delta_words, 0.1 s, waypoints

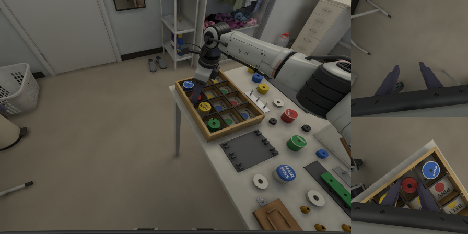R 87 464 473, -12 99 5, 39 0 92, 49. L -629 411 329, 0 100 0, 43 0 90, 62. Base. Head 0 52. Camera 503, 0 79 62, 100 0 0

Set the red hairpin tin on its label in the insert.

R right 1 up 20 tipaway 0 L tipaway 0 B500500500 E503497
